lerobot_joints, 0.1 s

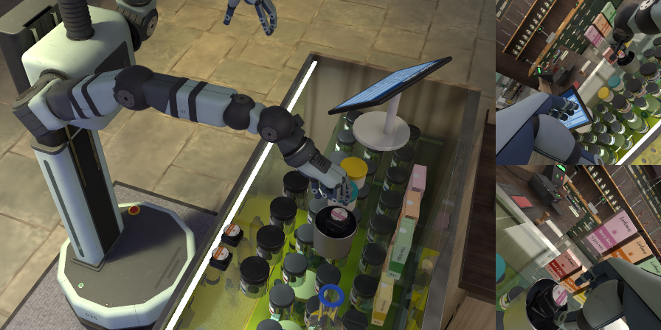R joints 122 -3 -5 38 0 -37 8, 761 -195 146, 17 -2 -98, 98 -8 17, 29, tips 13 10 105, 12 69 106, 5 36 62, -8 34 55. L joints 167 -5 43 66 60 -56 -21, 486 34 348, 0 0 -100, -100 0 0, 81, tips 13 10 103, 18 -89 104, 3 -89 105, -11 -90 102. Torso joints 706. Camera 874 -913 975, -26 64 -72, 93 38 0
{"right_j1.pos": 121.8, "right_j2.pos": -3.4, "right_j3.pos": -4.9, "right_j4.pos": 37.6, "right_j5.pos": -0.1, "right_j6.pos": -37.4, "right_j7.pos": 7.9, "right_grip.pos": 37, "right_thumb_x.pos": 12.8, "right_thumb_y.pos": 10.4, "right_thumb_z.pos": 104.6, "right_index_x.pos": 12.1, "right_index_y.pos": 68.5, "right_index_z.pos": 105.5, "right_middle_x.pos": 5.2, "right_middle_y.pos": 36.4, "right_middle_z.pos": 62.0, "right_ring_x.pos": -8.3, "right_ring_y.pos": 33.8, "right_ring_z.pos": 55.3, "left_j1.pos": 166.7, "left_j2.pos": -5.2, "left_j3.pos": 43.4, "left_j4.pos": 65.7, "left_j5.pos": 59.8, "left_j6.pos": -55.7, "left_j7.pos": -20.8, "left_grip.pos": 100, "left_thumb_x.pos": 12.6, "left_thumb_y.pos": 10.3, "left_thumb_z.pos": 103.3, "left_index_x.pos": 17.8, "left_index_y.pos": -89.0, "left_index_z.pos": 104.3, "left_middle_x.pos": 3.4, "left_middle_y.pos": -89.5, "left_middle_z.pos": 105.3, "left_ring_x.pos": -10.6, "left_ring_y.pos": -90.1, "left_ring_z.pos": 102.1, "t1.pos": 706.2}

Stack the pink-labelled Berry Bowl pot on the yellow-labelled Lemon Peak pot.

{"right_j1.pos": 132.0, "right_j2.pos": -4.4, "right_j3.pos": -4.3, "right_j4.pos": 53.7, "right_j5.pos": -0.3, "right_j6.pos": -31.7, "right_j7.pos": 8.1, "right_grip.pos": 43, "right_thumb_x.pos": 12.8, "right_thumb_y.pos": 6.4, "right_thumb_z.pos": 104.6, "right_index_x.pos": 13.1, "right_index_y.pos": 72.5, "right_index_z.pos": 105.5, "right_middle_x.pos": 5.2, "right_middle_y.pos": 36.5, "right_middle_z.pos": 62.2, "right_ring_x.pos": -8.3, "right_ring_y.pos": 33.3, "right_ring_z.pos": 55.7, "left_j1.pos": 166.8, "left_j2.pos": -5.1, "left_j3.pos": 43.5, "left_j4.pos": 65.8, "left_j5.pos": 59.9, "left_j6.pos": -55.7, "left_j7.pos": -20.8, "left_grip.pos": 100, "left_thumb_x.pos": 12.6, "left_thumb_y.pos": 10.3, "left_thumb_z.pos": 103.3, "left_index_x.pos": 17.8, "left_index_y.pos": -89.0, "left_index_z.pos": 104.3, "left_middle_x.pos": 3.4, "left_middle_y.pos": -89.5, "left_middle_z.pos": 105.3, "left_ring_x.pos": -10.6, "left_ring_y.pos": -90.1, "left_ring_z.pos": 102.1, "t1.pos": 706.2}
